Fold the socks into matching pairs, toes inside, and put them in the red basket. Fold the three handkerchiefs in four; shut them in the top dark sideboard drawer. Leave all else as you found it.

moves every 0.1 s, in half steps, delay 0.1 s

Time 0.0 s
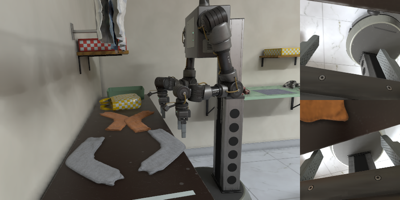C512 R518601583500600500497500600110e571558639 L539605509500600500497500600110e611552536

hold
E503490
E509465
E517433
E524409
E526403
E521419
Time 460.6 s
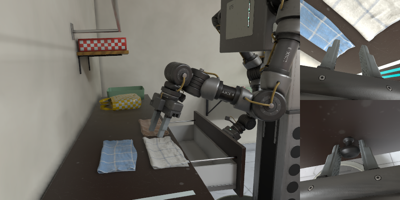C512 R592632529418557489487500599034e662534561 L503570419463593495557519420038e593547415

R528502504e515490492
R528502504e516488490
R524502503e513490492
R520502503
hold
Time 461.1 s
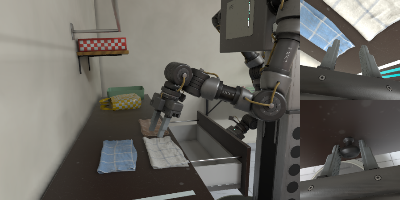C512 R596632529418557489487500599034e664533560 L503570419463593495557519420038e593547415

R510502501
hold
hold
R506502501500500498522
hold
hold
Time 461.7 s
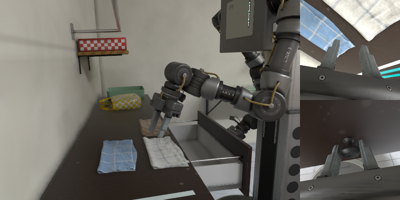C512 R598632529419557489487500599044e664532559 L503570419463593495557519420038e593547415

hold
hold
hold
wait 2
R516486502501500496482
R529470506501498492500
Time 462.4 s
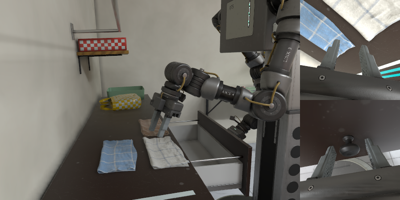C512 R599632530419558489487500599056e665531560 L503570419463593495557519420038e593547415

R531446512504494488500
R516428516504488486500
R504414525504482484500
R499406532502478484500
R497406538502476486500
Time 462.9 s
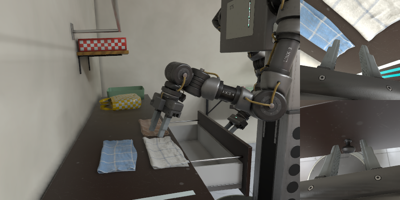C512 R603614535429568483476500597038e676517578 L503570419463593495557519420038e593547415

R494410542504476486500
R486420540504476488500
R475430537504474488500
R448440535505474491500
R423450527505474491500
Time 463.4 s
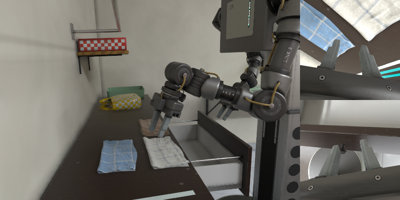C512 R598595544442576471456500590038e672506603 L503570419463593495557519420038e593547415

R411462513505482491500
R413474498505490491500
R417482484505498491500
R419484472505502491500
R421488462506506489500
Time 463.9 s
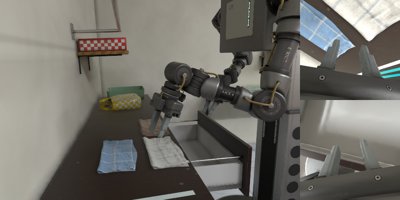C512 R579588544450581470448500586038e659513611 L503570419463593495557519420038e593547415

R422490452506506489500
R420492438506506489500
R423494428506506489500
R437498430505506491500
R454498443e508552317
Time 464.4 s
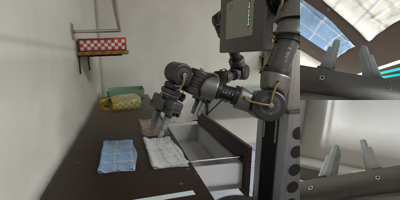C512 R559586530457587477453500588038e646535593 L503570419463593495557519420038e593547414

R479500467503502496500e512524374
Re506508444
hold
hold
hold
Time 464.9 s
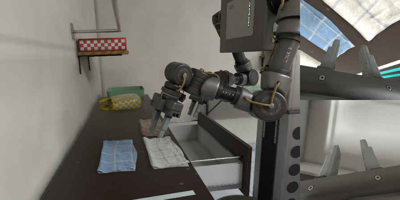C512 R555586525458588478454500589038e647542568 L503570420463593495557519420038e593547415

R500500498
B500500499
B500500491
B500500477
L499498504 B500500460
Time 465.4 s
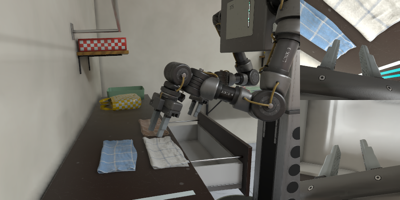C512 R556586526458588480457500590038e650542567 L501570423462593496555519418038e591547416

R500500502 B500500446
L498500504 B500500436
R502500502 B500500431
B500500431
B500500436
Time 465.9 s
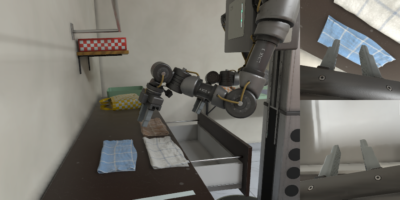C512 R566586543454588490479500598038e666542562 L488570456463593505535519408038e574547427

B500500444
B500500456
L502500498 B500500472
R498500499 L501500496 B500500488
hold
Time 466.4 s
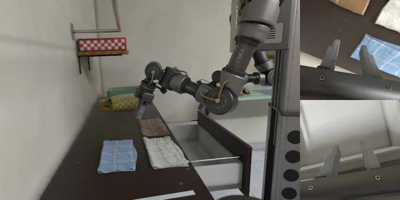C512 R573586552453588496492500600038e675542556 L485570476464593510521519404038e565547436

hold
hold
hold
hold
hold
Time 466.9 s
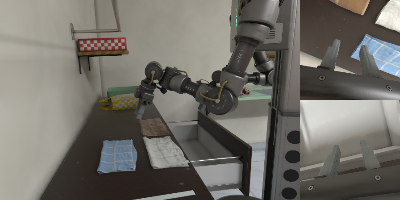C512 R573586552453588496492500600038e675542556 L485570475464593510521519404038e566547436

hold
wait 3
R487496491 L499508519498500499500
R473494482499500502500 L498516540495502495500
R453490469499498504500 L496526565492504492500e476490535
R439488464500498506500 L494532578489506488500e471486549
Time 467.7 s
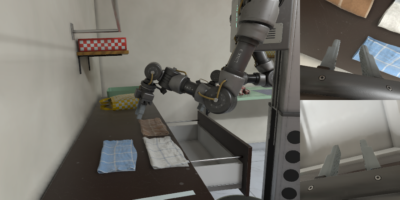C512 R570585550452588496492500600038e669544546 L484572480466594508521516404038e563546439

R431486456498498507500e420516440 L496534586489506488500e465480555
R431490458498498507500e425524497 L497532577487506489500e463476555
R434492460498498507500e430524518 L500526564487506489500
R435494457498498507500e437518506 L503522551489506488500
R434496453e436516508 L503520536494504491500
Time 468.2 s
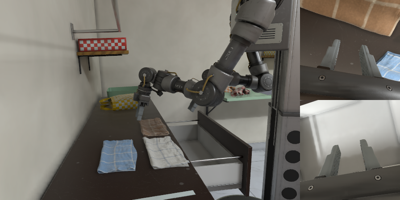C512 R553583539447585493490502599038e651548540 L483580499475597499517503402038e554540452

R433496451499500504500e435512511 L505518528498504494500
R434498453499500504500e435512519 L504516522499504496500
R434498453500498506500e437510512 L504516522501504496500
R434500455e436508515 L503514518501504496500
R433498451499498504500e435506519 L506512515501502496500
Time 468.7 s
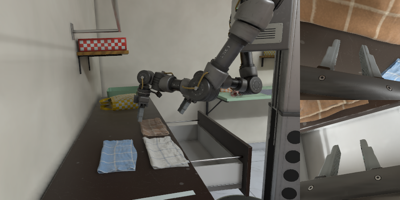C512 R536582528444582493489501599038e635551543 L484584505480598498514500401038e554539458

R435500449499498504500e436502515 L505510511499502496500
R437502450500498506500e440500507 L506508509499502496500
R450500459e450498507 L506504507501504496500
R463500470e461498510 L505502503
R481500484e479498508 L502502501
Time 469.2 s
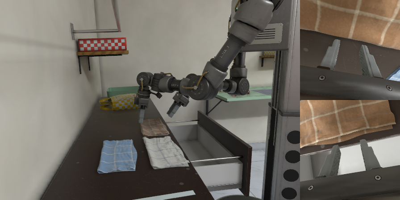C512 R522583517441580492488501599038e622551545 L485586508483599498512500401038e554538460

Re493500504
hold
hold
hold
hold
R501500502
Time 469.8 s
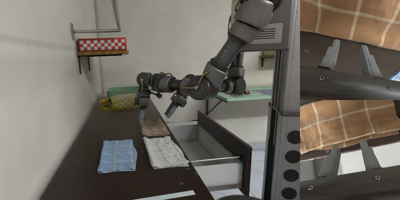C512 R520583515441580492488501599038e620551546 L486586508484599498511500401038e554538461

hold
hold
hold
Re495502514
Re485504539
R500500500501500502500e476502558
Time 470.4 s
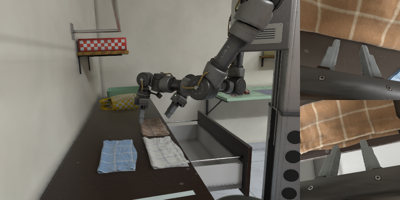C512 R520583515441580492488501599038e618551549 L486586508484599498511500401038e554538461

R500500500e473500563
R498500501e477498545
R495500497e484498519
R490502494499500498500e489498499
R485506491 L502500501
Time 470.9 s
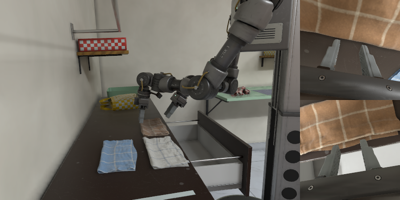C512 R519583515440580492488501599038e614551558 L486587508484599498511500401038e554538461

R481506492
R481506491 L501502502
R479506491502500499500
R479506491e480496493 L501500502
R480504493e480496495 L501500502
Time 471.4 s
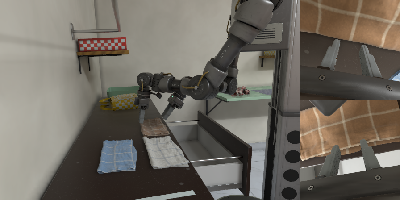C512 R514585513441580493489500599038e610550555 L486587508484599498511500401038e555538461

R481504492499500498500e483496492 L501502502499502498500
R483504492e486496487
R486504493e489496488
R491502496e494496493
Re497498497
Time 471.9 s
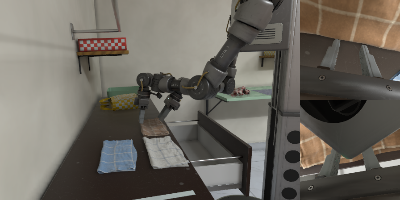C512 R510586511442581493489501599038e607549553 L486587508485599498511500401038e554538461

R500500500
hold
L501500502
hold
R502504499 L502502499
R502508499 L504506499
R504512499 L506512498
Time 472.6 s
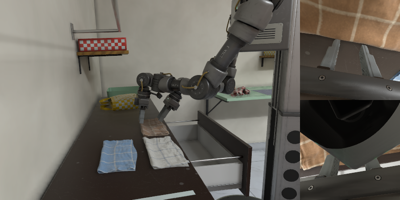C512 R510587511442581493489501599038e607549552 L486587508485599498511500401038e555538461

R504514499 L506516498
R502516499 L506518498
R502518499 L504518499
R502518499 L502516501
R502518499 L500516500
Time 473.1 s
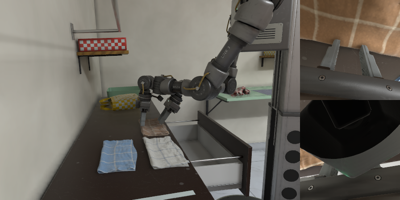C512 R511590511442581493489501599038e609550551 L487591508485599498511500401038e556539461

R500514500 L500514500
R500512500 L500512500
hold
hold
hold
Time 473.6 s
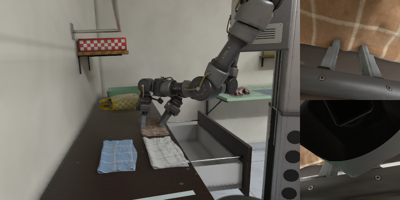C512 R511593511441581493489500599038e610550550 L487594508485599498511500401038e557539462

hold
R500502500 L500502500
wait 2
R500504500502502499497 L500502500500500500497
hold
R500502500500500500500 L500502500500500500497
hold
R500504500500500500497 L500502500500500500497
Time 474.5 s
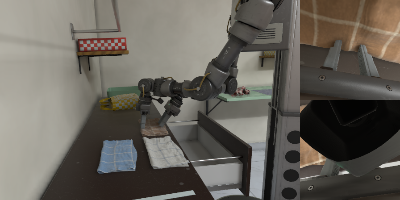C512 R511593511441581494489500599035e609550551 L487594508484599498511500401032e557539462

hold
R500502500499500498497 L500502500500500500497
hold
R500504500500500500497 L498502501500500500497
R500502500500500500500
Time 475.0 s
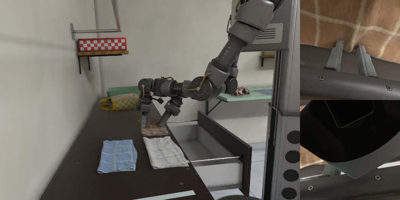C512 R511593511441581493489500599027e609550550 L488594508484599499511500401023e557539462

R500502500500500500497 L500502500500500500497
hold
R500504500500500500497 L499502498500500500497
hold
R500502500499500498497 L500502500500500500497
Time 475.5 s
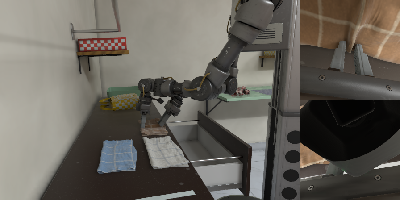C512 R511593511441580493489500599021e610550551 L488594508484599499511500401018e557539462

hold
R500504500499500498497 L498502501500500500497
hold
R500502500500500500497 L500502500500500500497
hold
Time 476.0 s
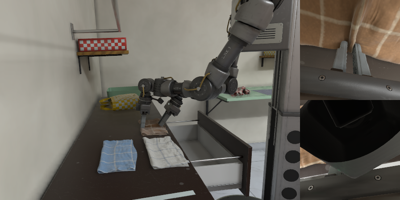C512 R511593511441581493489501599013e610550550 L488594508484599499511500401009e557539462

R500504500502500499497 L500502500500500500497
hold
R500502500500500500497
hold
R500504500500500500497
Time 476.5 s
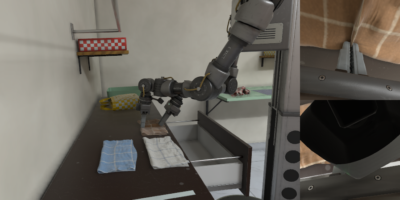C512 R511593511441581494489500599006e610550550 L488594508484599499510500401004e557539462

hold
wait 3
R500504500499500498507
hold
hold
hold
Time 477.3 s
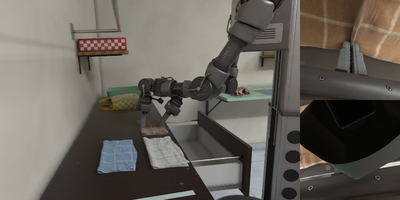C512 R511593511441581493489500599002e609550550 L488594508484599499510500401003e557539462

hold
hold
R501504502500500500504 L498502499500500500497
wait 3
R500504500501500498500
hold
L498504501498500501504
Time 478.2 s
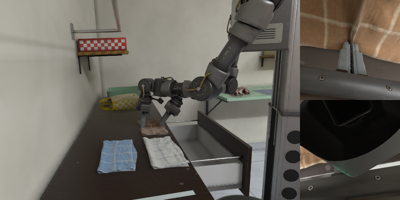C512 R511593511441581494489500599002e609550550 L488594508484599499510500401002e557539462

hold
hold
R500498500 L498498501
R500492500 L500492500
R500484500 L498484501
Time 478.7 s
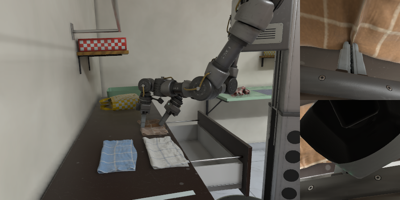C512 R511593511442581494489500599002e609550550 L488594508484599498510500401002e557539462

R500478500 L500478500
R500474500 L500474500
R500476500 L500476500
R500480500 L498480499
R500486500 L498484499
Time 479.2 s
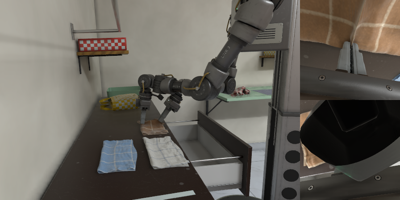C512 R511588511442581494489500599002e608549552 L488589508484599498510500401003e556539461

R500492500
hold
hold
hold
R500498500e486498533
Re469494564
